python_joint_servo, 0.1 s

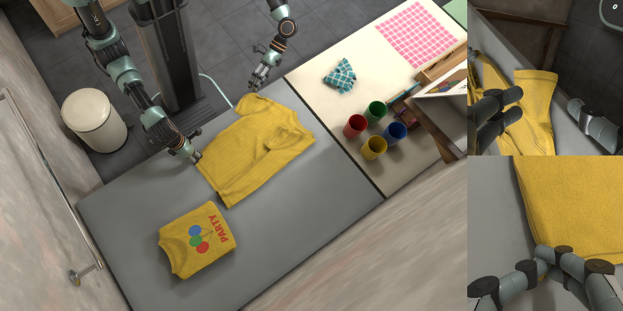R joints -8 1 96 18 -81 -4, 404 -177 37, 13 29 -95, 99 2 14, 0, tips 0 -3 142, 12 -2 143, -12 6 145. L joints -28 17 93 76 -59 -99, 291 164 28, 27 -74 -61, -21 58 -79, 45, tips 0 32 145, 12 -30 147, -12 -31 147. Torso joints 848. Base. Camera 813 -303 1197, -27 19 -94, 56 83 1
right.servo_j([-0.133, 0.021, 1.683, 0.313, -1.416, -0.066])
right.gripper.move(0.000)
right.move_thumb(0.000, -0.003, 0.142)
right.move_index(0.012, -0.002, 0.143)
right.move_middle(-0.012, 0.006, 0.145)
left.servo_j([-0.488, 0.302, 1.620, 1.333, -1.023, -1.736])
left.gripper.move(0.045)
left.move_thumb(0.000, 0.032, 0.145)
left.move_index(0.012, -0.030, 0.147)
left.move_middle(-0.012, -0.031, 0.147)
torso.move(0.848)
base.move(0.000, 0.000, 0.000)

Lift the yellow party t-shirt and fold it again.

right.move_thumb(0.000, 0.013, 0.133)
right.move_index(0.012, -0.011, 0.138)
right.move_middle(-0.012, -0.011, 0.137)
left.servo_j([-0.460, 0.269, 1.560, 1.317, -1.024, -1.773])
left.move_thumb(0.000, 0.032, 0.146)
left.move_index(0.012, -0.031, 0.147)
